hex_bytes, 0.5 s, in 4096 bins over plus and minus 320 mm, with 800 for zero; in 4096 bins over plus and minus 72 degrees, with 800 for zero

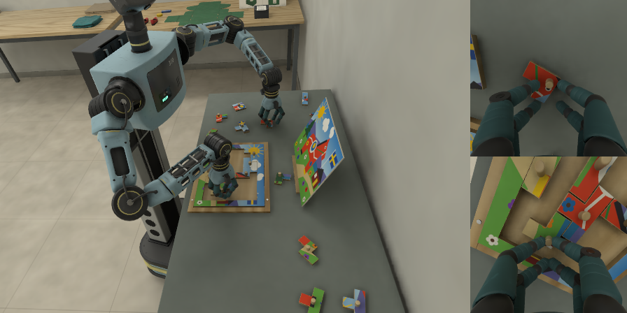R -104 824 735, -2 100 2, 87 1 49, 6, tips 18 -11 130, 19 12 131, -19 6 129, -19 -5 129. L 101 829 1155, 0 100 0, 92 0 40, 24, tips 19 20 131, 19 -20 131, -19 -20 131, -19 20 131. Base. Camera 855, -5 67 74, 100 8 0

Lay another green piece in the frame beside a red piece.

8027FF7CD800800800DA480079681C80089182D800870828800790829805802803800800800F478007B580080083C80080082C8008007D4800800800800
